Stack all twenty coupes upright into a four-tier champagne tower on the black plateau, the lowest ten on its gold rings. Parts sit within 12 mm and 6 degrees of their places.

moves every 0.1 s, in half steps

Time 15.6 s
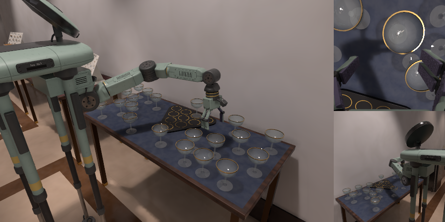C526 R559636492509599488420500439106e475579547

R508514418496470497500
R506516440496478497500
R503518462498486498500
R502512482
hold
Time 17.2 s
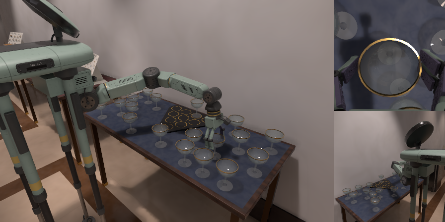C526 R560654480512599488430500428100e480587540

hold
hold
hold
R500498500
R500482500
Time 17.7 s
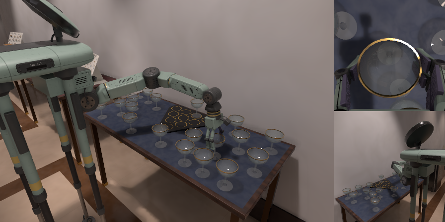C526 R560654480512599488430500428087e480587540

R499462504500500500490
R502442521500498500500
R504434542500494500500
R507446567500492500500
R509466587500490500500
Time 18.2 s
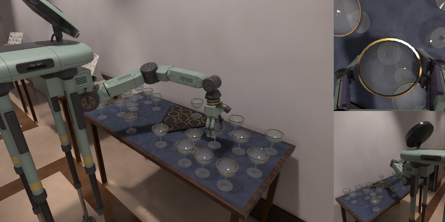C526 R561640489513599489433501426086e477580545

R510486602500490500500
R511496610500488500500
R510498612500486500500
R511500610500488500500
R511500610500488500500
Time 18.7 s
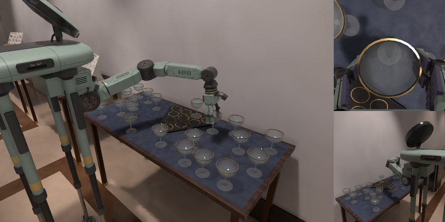C526 R563639518514598490442500419086e471581558

R512500615500488500500
R510498614500488500500
R511498610502488500500
R511500610502486500500
R510500612502486500500
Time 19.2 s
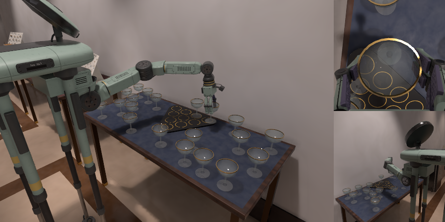C526 R566639549515599491451500413086e467583565

R510504604500488500500
R509508587500490498500
R508514563502494498500
R504516540502496500500
R502512519
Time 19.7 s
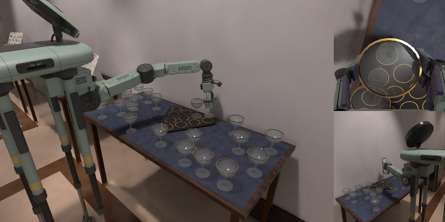C526 R568641570516598492459500409086e469588565

hold
hold
hold
R495516503
R491532506
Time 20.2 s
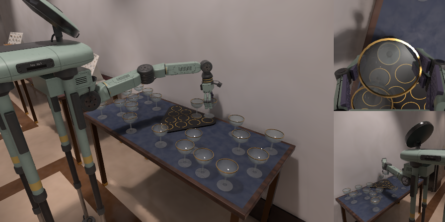C526 R568643571516599493459500409086e468589565

R492538509
R495530503
R498522502
R500514500500500500519
R500506500
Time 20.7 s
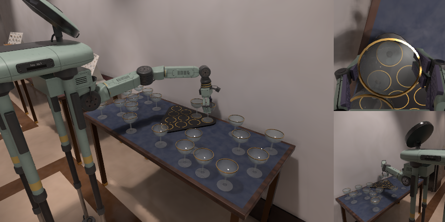C526 R566651572516599493459500409088e467592568

hold
hold
hold
hold
R500498500
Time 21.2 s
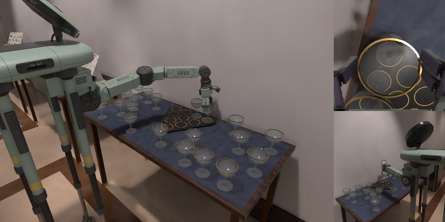C526 R566651572516599493459500409105e467592568

R500484500
R500464498
R498440498
R497426493500496500500
R490422478502490500500
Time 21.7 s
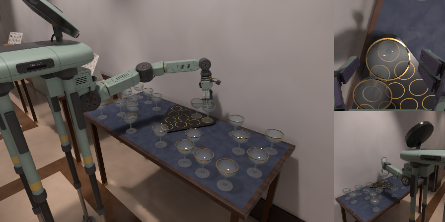C526 R566639571516598493460500408105e467586567

R482434458502484502500
R473456440501476504500e478450506
R466480424501470506500
R462498415501468506500
R459508408499466506500e487480506
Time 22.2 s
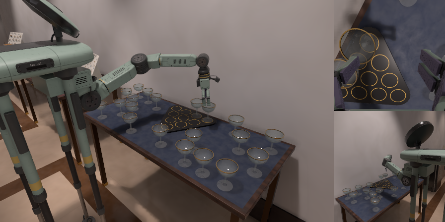C526 R557629551513599499486501401105e461574568

R460510406499464506500e495496503
R460510406498464508500e504510499
R458510404498464508500e510506490
R460510406498464508500e513508486
R460512404498464508500e518512483
